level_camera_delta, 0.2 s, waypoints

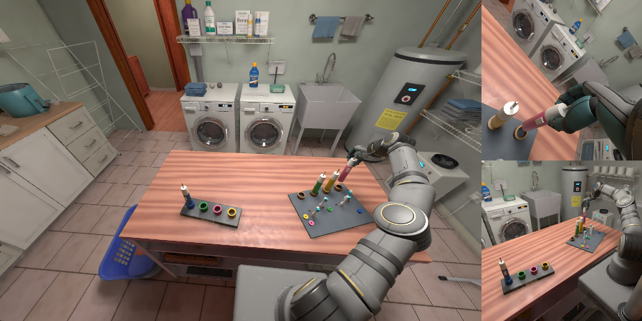R 518 514 538, 0 100 0, 1 0 100, 22, tips 13 22 105, 20 57 105, 5 56 106. Base. Camera 724, 0 68 73, 100 0 0

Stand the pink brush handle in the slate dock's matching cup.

R446456521500496500485t499506499i499499499m500496499
